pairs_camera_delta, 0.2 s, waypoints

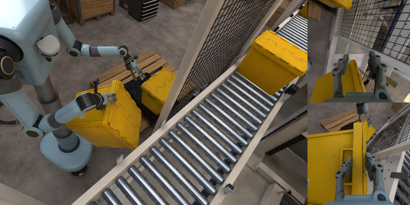R -236 -25 998, 22 -10 97, 96 -13 -23, 38. L -106 -178 1358, 45 76 47, 79 -10 -60, 56. Camera 2077, 19 -57 -80

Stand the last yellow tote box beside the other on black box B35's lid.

R: position x=-6 y=+17 z=+40 rotation rx=+0.9 ry=-1.7 rz=-1.3 grip=-9 | L: position x=-1 y=+0 z=+0 rotation rx=-0.1 ry=+0.1 rz=+0.0
